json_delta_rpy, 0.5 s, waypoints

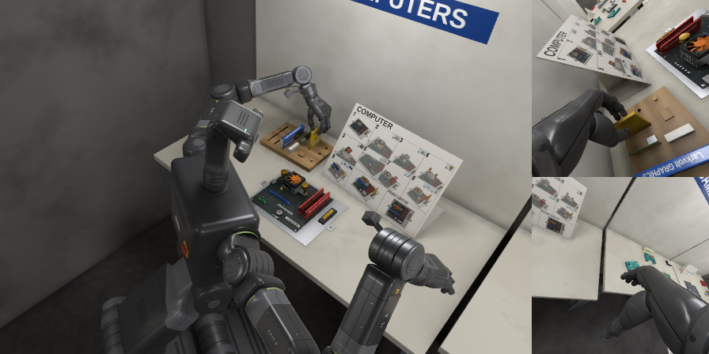R 341 -443 334, 0 0 -100, 100 0 0, 96, tips 15 -12 123, 21 106 124, 4 106 125, -13 107 122, -28 104 102. L 552 385 107, 0 1 -100, -46 89 1, 21, tips 15 -29 125, 24 -64 126, 6 -65 125, -9 -40 66, -22 -40 60. Base. Camera -128 -767 1110, 27 67 -69, 93 -37 1

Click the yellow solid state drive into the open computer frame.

{"right": {"position": {"x": 0.1, "y": -0.3, "z": -0.1}, "rotation": {"roll": 0.0, "pitch": -0.1, "yaw": 0.0}}, "left": {"position": {"x": 0.4, "y": -0.1, "z": -3.8}, "grip": 0.09, "thumb": {"thumb_x": 0.0, "thumb_y": -6.4, "thumb_z": 0.0}, "index": {"index_x": 0.0, "index_y": 6.4, "index_z": 0.0}, "middle": {"middle_x": 0.0, "middle_y": 5.0, "middle_z": 0.0}, "ring": {"ring_x": 0.0, "ring_y": -0.1, "ring_z": -0.5}, "little": {"little_x": 0.1, "little_y": 0.0, "little_z": 0.1}}}
